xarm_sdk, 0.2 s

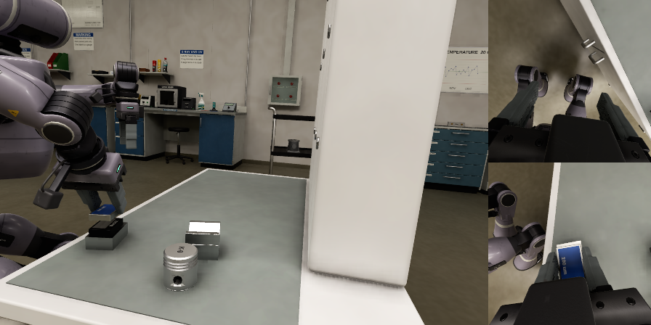R 236 -403 709, 30 50 -81, 85 -52 0, 39. L 337 -57 784, 0 0 -100, 0 -100 0, 94. Camera 170 -989 906, 53 83 -18, 85 -53 5
right.set_servo_cartesian([235.9, -403.5, 708.9, -179.8, -35.4, 58.4])
right.set_gripper_position(356)
left.set_servo_cartesian([336.8, -56.5, 784.2, -180.0, 0.0, 0.0])
left.set_gripper_position(850)

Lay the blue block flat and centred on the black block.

right.set_servo_cartesian([235.9, -403.4, 696.9, -179.8, -35.3, 58.4])
right.set_gripper_position(265)
